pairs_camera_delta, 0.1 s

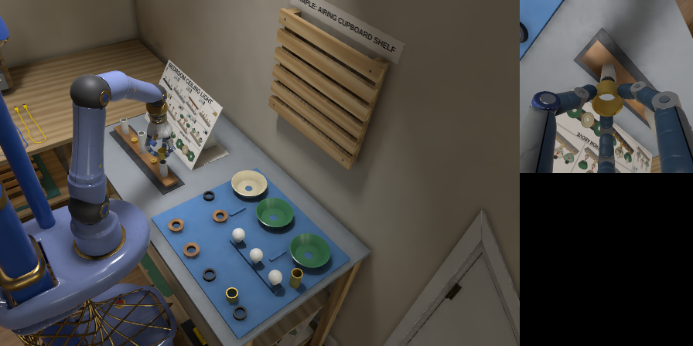R -368 -81 1530, -8 72 69, -83 -44 36, 30, tips 0 -22 146, 21 12 146, -21 12 146. Base. Camera 1200, 8 -71 -70

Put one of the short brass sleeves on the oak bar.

position x=-2 y=+4 z=+8 rotation rx=+0.6 ry=-0.3 rz=+0.1 grip=-15 thumb thumb_x=+0 thumb_y=+15 thumb_z=-7 index index_x=-19 index_y=-11 index_z=-10 middle middle_x=+17 middle_y=-11 middle_z=-9
